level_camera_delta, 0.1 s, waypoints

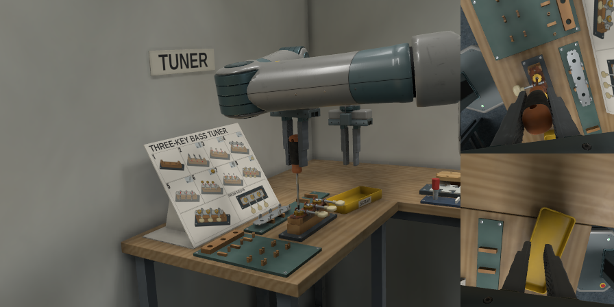R 367 348 1573, 1 100 -1, 81 -1 -59, 22. L 157 275 1285, 0 100 0, -69 0 73, 33. Base. Camera 475, -1 19 98, 100 6 0

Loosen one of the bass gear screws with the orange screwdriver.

R501499500 L500495501500541500490 B500499500
